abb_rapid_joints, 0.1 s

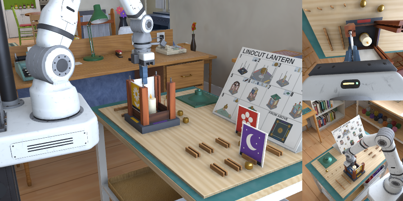R joints -27 21 126 0 33 21, 425 189 988, 0 0 -100, 10 -99 0, 3. Torso joints 572. Base. Camera -30 -1060 1368, 34 88 -33, 93 -37 -3
MoveAbsJ [-27.3,21.0,126.2,0.1,32.9,21.3], vmax, fine, tool0;
g_MoveTo 2.9;
Set_torso [572.1];
Set_base [0.0,0.0,0.0];

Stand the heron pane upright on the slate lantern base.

g_MoveTo 14.9;
